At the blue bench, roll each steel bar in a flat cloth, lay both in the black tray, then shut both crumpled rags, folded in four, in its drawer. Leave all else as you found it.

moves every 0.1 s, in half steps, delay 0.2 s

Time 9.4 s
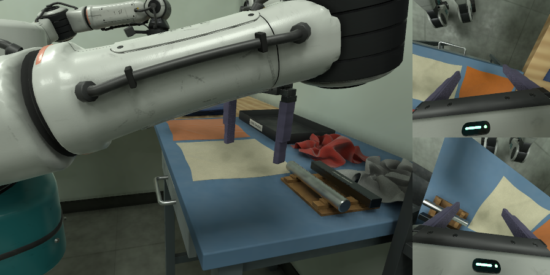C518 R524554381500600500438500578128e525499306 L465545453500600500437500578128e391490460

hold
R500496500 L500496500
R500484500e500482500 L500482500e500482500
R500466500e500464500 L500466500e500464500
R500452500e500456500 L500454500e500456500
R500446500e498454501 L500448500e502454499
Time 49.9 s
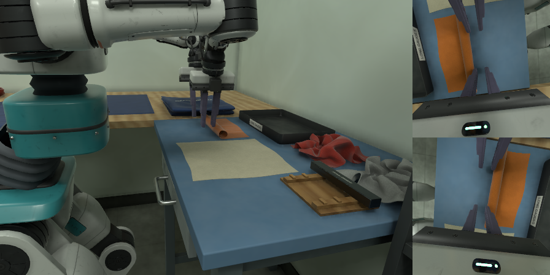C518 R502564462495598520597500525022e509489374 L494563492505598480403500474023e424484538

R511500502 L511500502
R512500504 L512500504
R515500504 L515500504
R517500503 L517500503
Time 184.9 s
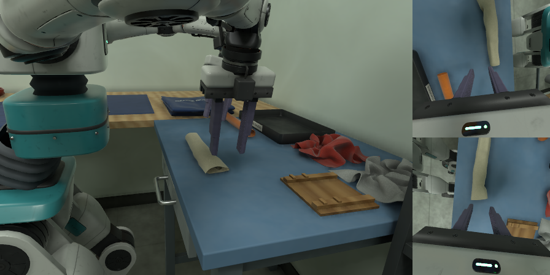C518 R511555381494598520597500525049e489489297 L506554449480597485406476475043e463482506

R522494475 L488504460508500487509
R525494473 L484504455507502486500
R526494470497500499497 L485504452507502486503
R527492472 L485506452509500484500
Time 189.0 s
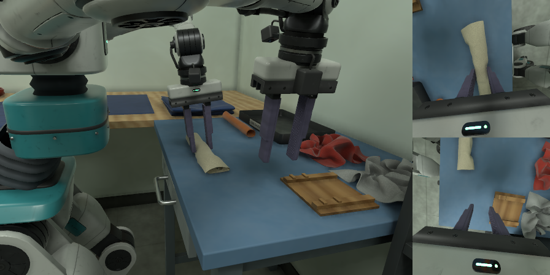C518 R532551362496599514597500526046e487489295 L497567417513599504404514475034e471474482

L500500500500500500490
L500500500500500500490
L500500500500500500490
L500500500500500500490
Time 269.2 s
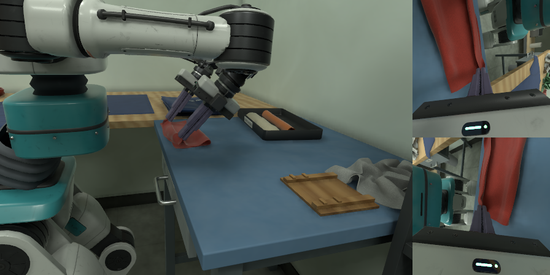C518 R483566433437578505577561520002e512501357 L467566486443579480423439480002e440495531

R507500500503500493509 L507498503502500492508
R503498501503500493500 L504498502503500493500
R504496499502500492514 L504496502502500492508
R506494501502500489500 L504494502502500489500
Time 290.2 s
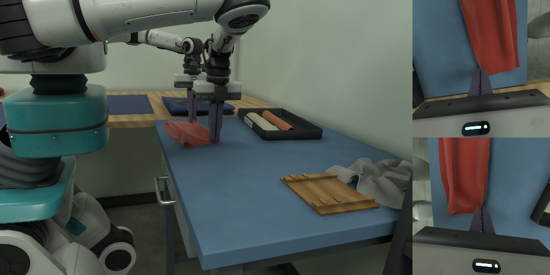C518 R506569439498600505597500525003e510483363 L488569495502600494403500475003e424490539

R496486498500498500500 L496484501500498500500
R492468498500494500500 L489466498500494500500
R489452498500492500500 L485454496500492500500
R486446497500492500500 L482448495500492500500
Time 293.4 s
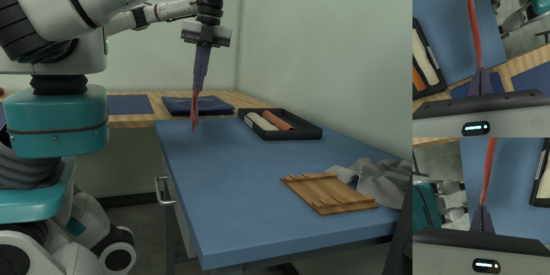C518 R493532441486599505599514505003e505466362 L491532499487599494401487496003e432477533

hold
hold
hold
Re506514501
Re512534504
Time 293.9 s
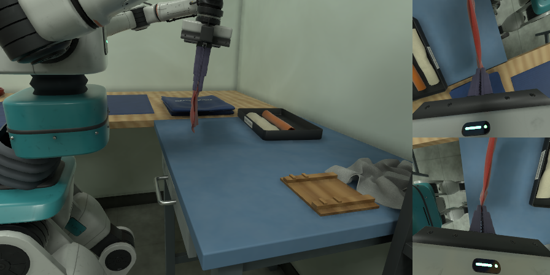C518 R493532441486599505599514505003e505466362 L491532499487599494401487496003e432477533

Re516546506
Re516550506
R494500506500504500500e510536508 L502500503501504502500
R487502516502512503500e503518512 L509502510503510505500
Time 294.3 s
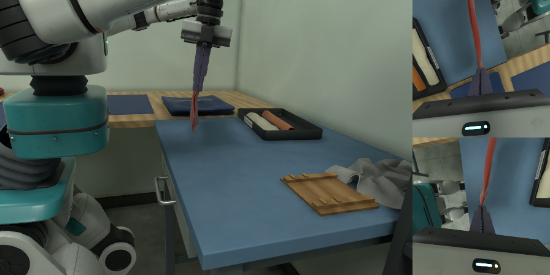C518 R493532441486599505599514504003e508475363 L491532499487599494401487496003e432477533

R481500525503518505500 L517502518504518507500
R475500531506522508500 L522502522506522508500
R471500536507526510500 L523500523506524508500e535492477
R468502538505528511500 L525500526505528511500e535480469
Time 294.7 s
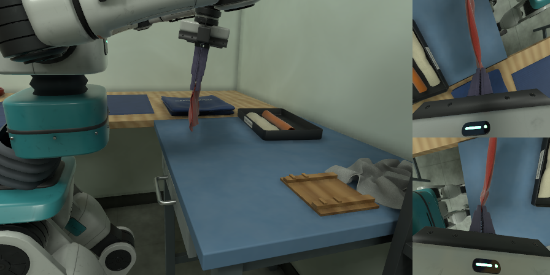C518 R489532445483598509598518493003e509477366 L494532502482598498402482508003e437476530

R465500541505530511500 L527500530505530511500e537476465
R464500543506530513500 L529502529505530511500e538478463
R465500545506530513500 L529502529506532513500e540482459
R466502547505532514500 L528500527506534513500e540486456
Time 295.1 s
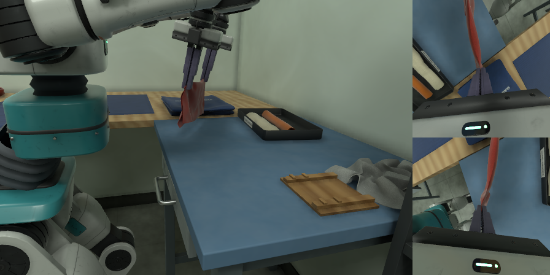C518 R483532453478596516594525475003e508478369 L499532508475597505407474525003e445472523

R466502547505532514500 L527500525505534514500e540494456
R468500546505532514500 L526500524503532512500e536502461
R471500546505532514500 L522502519503532512500
R473502545502530513500 L519502514504530509500
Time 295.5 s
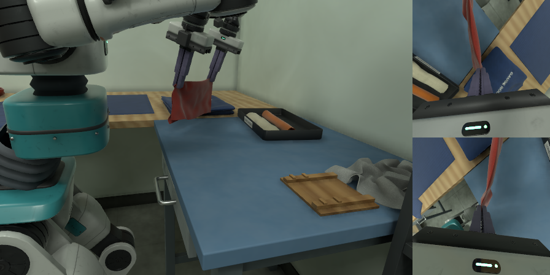C518 R475532463474593524582535455003e507479374 L505532513467593515419464546003e454471514

R477502544503528512500 L517502510504528509500
R480502545504528509500 L514502507503528508500
R480502545503528508500 L512504504504528507500
R479502548504528507500 L511504505505530504500
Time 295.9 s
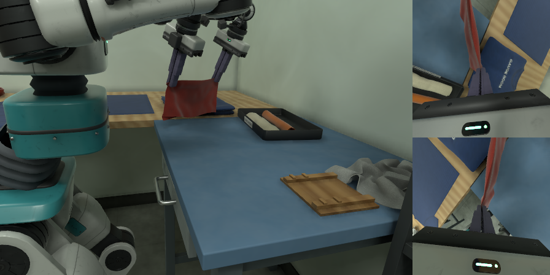C518 R469533474471590533565544438003e505479379 L509533516465590525435457563003e459472508

R480502549505530504500 L509504503505530504500
R480504549507530503500 L511502502505530504500
R480504549507528503500 L511502502507528503500
R482504548507528503500 L508504502506526501500
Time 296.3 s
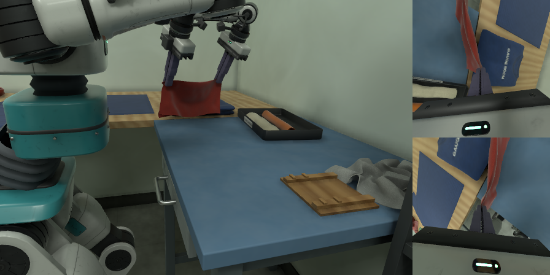C518 R465533484476588541550547428003e502477385 L511534517468588535450453573003e459472507

R484504547508526502500 L507504503506526501500
R482502546508524502500 L507504503508524502500
R485502539508522502500 L508504502508522502500
R487502535508520502500 L507504503507518503500
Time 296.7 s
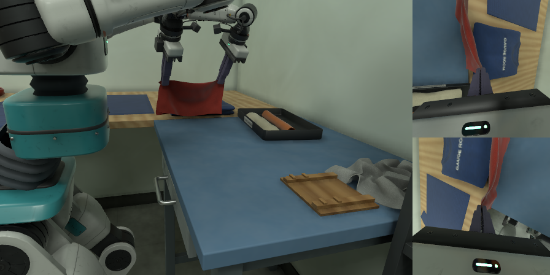C518 R461534494483585549534552422003e498474391 L513534518475586545466448579003e458471508

R489504529506516501500 L504502502504516502500
R491502526506512501500 L506502501504512502500
R492500517506508501500 L503502501504508502500
hold
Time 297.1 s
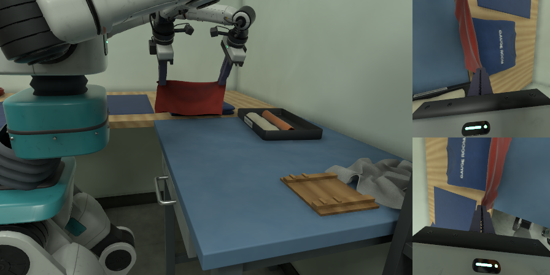C518 R459535501489583555523556420003e494472395 L514535518480583552478444580003e458470508

hold
hold
hold
hold
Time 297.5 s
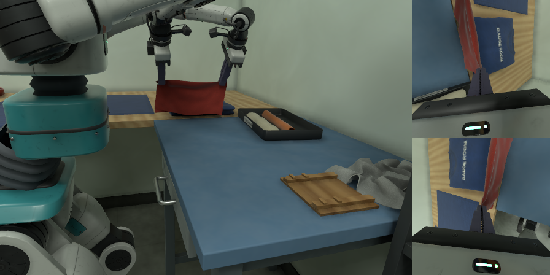C518 R458535503490582557521558421003e493472396 L515535518481582554480443580003e458470508

hold
hold
hold
hold
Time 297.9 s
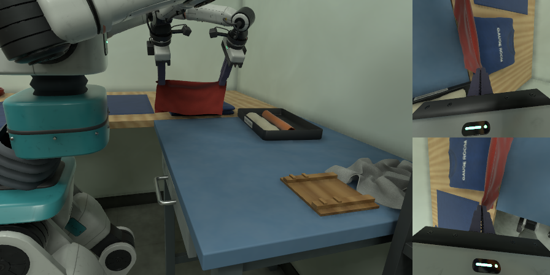C518 R458535503490582557521558421003e493472396 L515535518481582554480443580003e458470508

hold
hold
hold
hold
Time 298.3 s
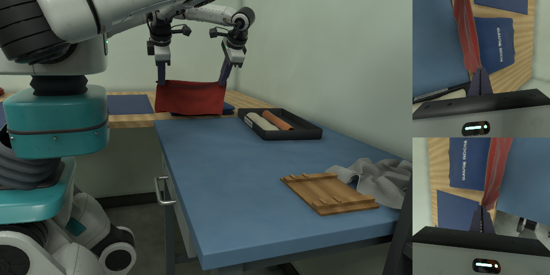C518 R458535503490582557521558421003e493472396 L515535518481582554480443580003e458470508

hold
hold
R503508491 L503506491
R505516479 L505514479
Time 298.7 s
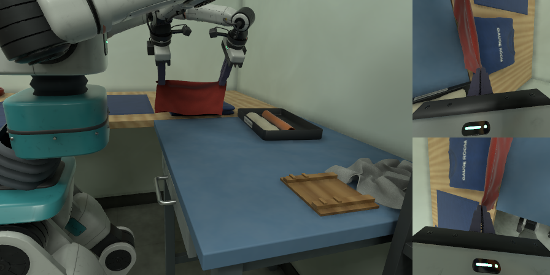C518 R458535503490582557521558421003e493472396 L515535518481582554480443580003e458470508

R507520471 L509520470
R509520467 L508520466
R510520462 L510520462
R511518456 L511518456
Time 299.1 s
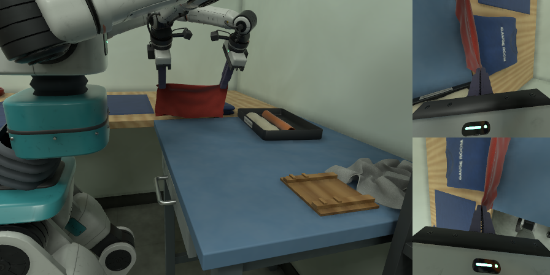C518 R460539497491581557521558421003e497472391 L516539512480582554480443579003e461472504

R511516456498500501500 L510516454
R511518456 L510518457
R511522459 L510522462
R510524464 L510526464
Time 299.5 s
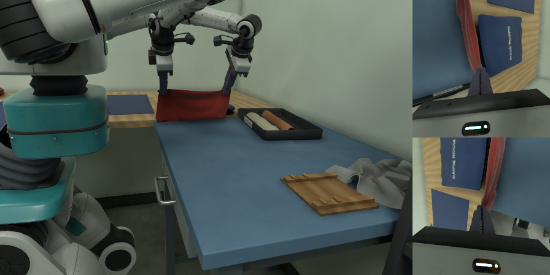C518 R462543488490582557521558421003e501472383 L518543503480582554480443579003e465475498

R509528467 L509528467
R507528471 L508526468
R505524475e506498484 L507524474
R504520481e503500491 L505518482
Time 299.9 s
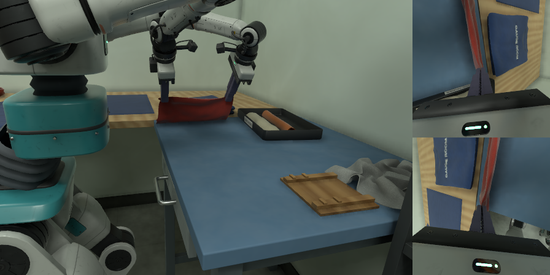C518 R464548481490582557521558421003e504474378 L520549495480582554480443579003e468478493

R503510491 L502510492
L501504497
R500500500
hold
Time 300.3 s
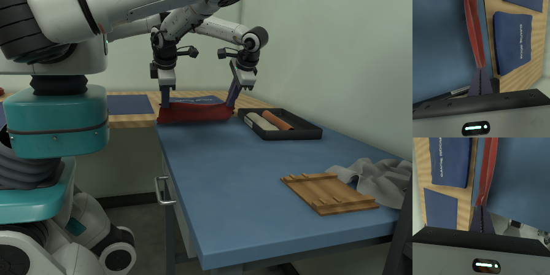C518 R465551478490582557521557421003e505474376 L521551493481582554480443580003e469480491

hold
R503508493 L503508493499500498500
R504520485499502498500 L504520485
R506528477497502499500 L506528477497500499500
R507532471497500499500 L507532471
R507534471497500499500 L509534470497502499500
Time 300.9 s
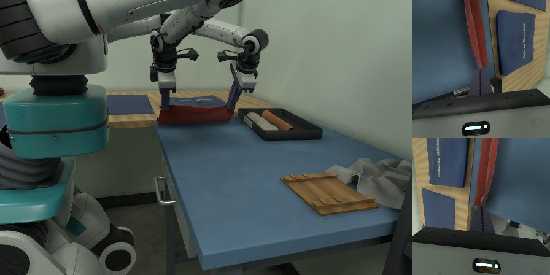C518 R465555475491582556521556420003e505475375 L522555490481583553479444580003e470482490

R508532473496500501500 L507532471496502498500
R508528473494500499500 L507528474494500499500
R507526474494500499500 L507524474494500499500
R508524476494500499500e501498494 L507522474494500499500
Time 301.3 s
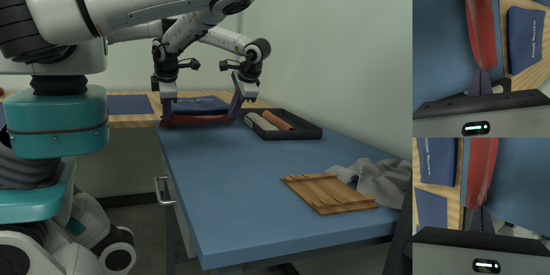C518 R467561469491584554521554419003e507478372 L523562484482584551479446582003e472486486

R506520477494500499500 L506522477494500499500
R505516479494502499500 L507518481496500498500
R504514485496502498500 L503514483496502498500
R503508491 L502506492
